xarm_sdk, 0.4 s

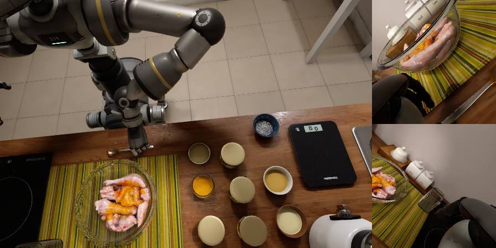R 471 -50 325, 0 0 -100, 100 0 0, 81, tips 13 -10 103, 18 89 104, 3 90 105, -11 90 102, -24 88 86. L 519 213 30, 1 1 -100, -100 -3 -1, 13, tips 14 -21 91, 15 -57 92, 5 -37 63, -8 -34 55, -18 -33 50. Camera 756 415 750, -39 -4 -92, 8 99 -7
right.set_servo_cartesian([471.3, -50.4, 324.9, -180.0, 0.0, 89.9])
right.set_gripper_position(850)
right.move_thumb(12.5, -10.3, 103.3)
right.move_index(17.8, 89.0, 104.3)
right.move_middle(3.3, 89.6, 105.3)
right.move_ring(-10.6, 89.9, 102.2)
right.move_little(-23.7, 87.8, 85.8)
left.set_servo_cartesian([519.3, 212.7, 29.7, -179.5, 0.4, -88.1])
left.set_gripper_position(136)
left.move_thumb(14.0, -21.4, 90.9)
left.move_index(14.5, -57.0, 91.7)
left.move_middle(4.8, -36.7, 62.5)
left.move_ring(-8.2, -33.6, 55.2)
left.move_little(-18.3, -33.3, 50.3)

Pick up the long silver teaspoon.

right.set_servo_cartesian([470.9, -50.5, 325.1, -180.0, 0.0, 89.9])
left.set_servo_cartesian([527.3, 194.2, 4.4, -179.1, 0.2, -87.5])
left.move_index(13.7, -57.1, 91.6)
left.move_middle(4.7, -36.8, 62.9)
left.move_ring(-8.2, -33.6, 55.0)
left.move_little(-18.1, -33.3, 50.3)
